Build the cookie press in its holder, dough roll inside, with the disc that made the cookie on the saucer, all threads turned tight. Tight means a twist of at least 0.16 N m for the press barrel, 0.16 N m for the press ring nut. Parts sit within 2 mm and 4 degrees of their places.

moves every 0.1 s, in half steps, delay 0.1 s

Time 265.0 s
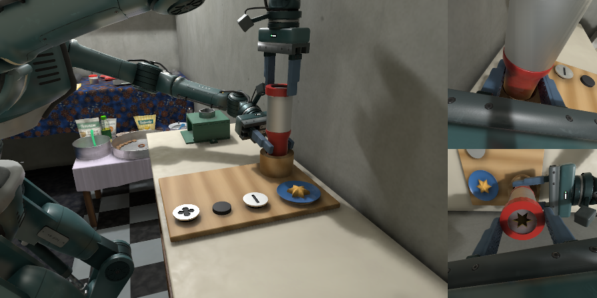C523 R532541416500600500457500590064e486489357 L533573412543526414411500455047e441543487

R500500500498612501494
R500500500498612501500
R500502500500610500500e495486503
R500502500500610500500
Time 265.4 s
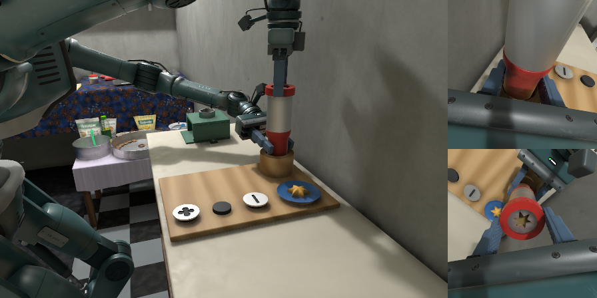C523 R532541416500600500535500594064e485487357 L533573412543526414411500455047e441543487

R500502500498610501500
R500502500498610501500
R500502500498612501500
R499502498498596501510
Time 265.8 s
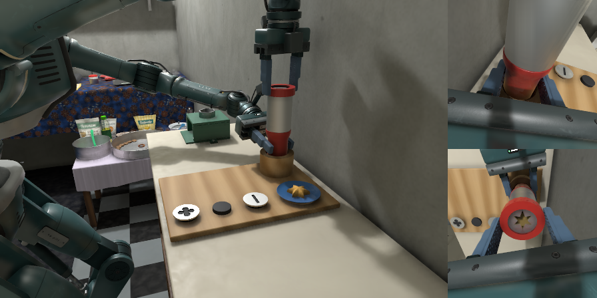C523 R532541416500600500591499540064e484485358 L533573412543526414411500455047e441543487

R500502500498522501508
R500500500500440500500e500500500
R500500500500398500500
R502498499500388500500
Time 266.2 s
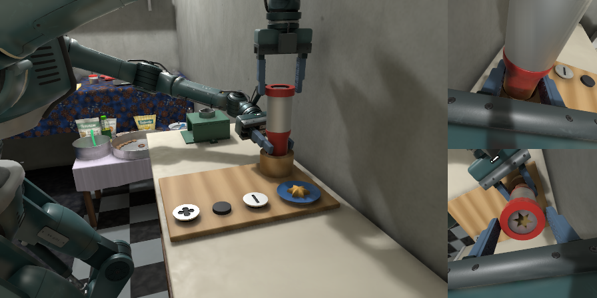C523 R532541416500600500598500522072e484484358 L533573412543526414411500455047e441543487

R500500500501388502500
R500500500501388502500
R500502500500390500500
R502500499502390499500
